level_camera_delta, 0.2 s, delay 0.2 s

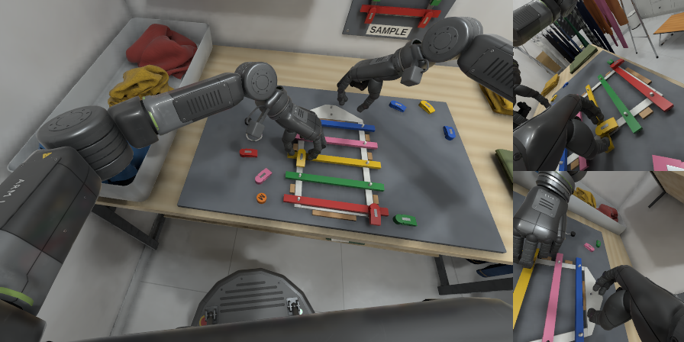R 253 418 460, 0 100 0, -78 0 63, 32, tips 15 23 125, 24 71 125, 6 71 125, -10 40 66, -21 39 60. L 117 473 342, 11 99 -1, -97 11 20, 33, tips 15 -23 125, 23 -71 125, 6 -70 126, -10 -41 64, -22 -39 58. Base. Head -5 54. Camera 521, 0 86 52, 100 -1 0

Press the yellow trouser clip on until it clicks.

R500500500500500500499t500500500i500499500m500500500r499500500l500500499 L517486500501500507501t500500500i500500500m500500500r500501502l500500501 B500500500 E500500
